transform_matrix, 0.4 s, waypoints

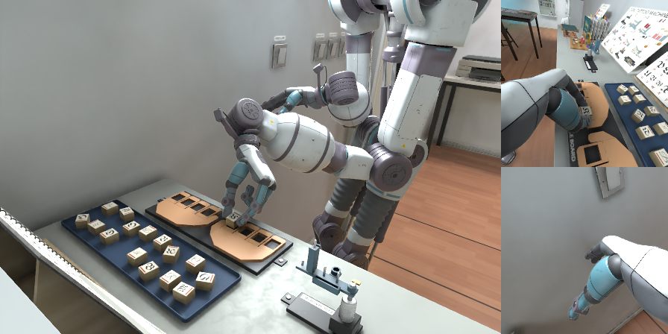R 335 -85 145, 82 -3 -58, -4 -100 0, 119, tips 21 -14 152, 30 130 154, 6 130 155. L 533 347 41, 52 36 -78, 64 -76 7, 8, tips 22 -38 153, 24 -77 154, 9 -55 79. Base. Camera 684 1030 474, -23 -88 -41, -97 23 4
right matrix: 0.576 -0.037 0.817 0.335 -0.022 -0.999 -0.029 -0.085 0.817 -0.001 -0.576 0.145; gripper: 0.119; thumb: 0.021 -0.014 0.152; index: 0.030 0.130 0.154; middle: 0.006 0.130 0.155
left matrix: 0.565 0.644 0.516 0.533 0.536 -0.762 0.364 0.347 0.627 0.071 -0.776 0.041; gripper: 0.008; thumb: 0.022 -0.038 0.153; index: 0.024 -0.077 0.154; middle: 0.009 -0.055 0.079
base: 0.000 0.000 0.000

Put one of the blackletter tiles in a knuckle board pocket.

right matrix: 0.575 -0.037 0.817 0.335 -0.022 -0.999 -0.029 -0.085 0.818 -0.001 -0.576 0.145
left matrix: 0.558 0.648 0.518 0.533 0.522 -0.760 0.387 0.351 0.644 0.055 -0.763 0.037; gripper: 0.000; thumb: 0.023 -0.046 0.150; index: 0.025 -0.069 0.152
